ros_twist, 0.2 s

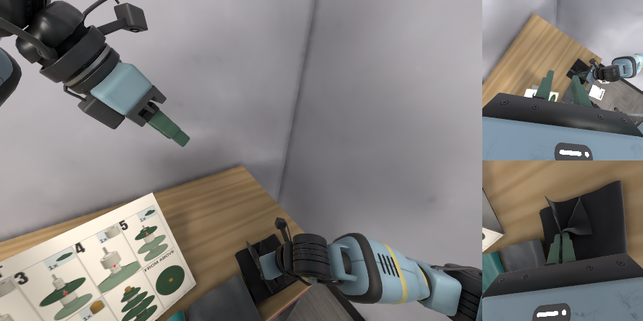R 400 -92 838, 33 36 -87, 32 -91 -25, 3. L 454 83 1246, 39 -41 -83, -73 -68 0, 35. Base. Head -6 34. Camera 184 -9 1368, 82 -8 -57, -10 -100 0

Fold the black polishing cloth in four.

right_twist: {linear: {x: -0.013, y: 0.024, z: -0.014}, angular: {x: -0.26, y: -0.08, z: 0.00}}
right_gripper: {position: 0.000}
left_twist: {linear: {x: 0.000, y: 0.000, z: 0.000}, angular: {x: 0.00, y: 0.00, z: 0.00}}
left_gripper: {position: 0.035}
cmd_vel: {linear: {x: 0.000, y: 0.000}, angular: {z: 0.00}}
head: {pan: 0.00, tilt: 0.00}
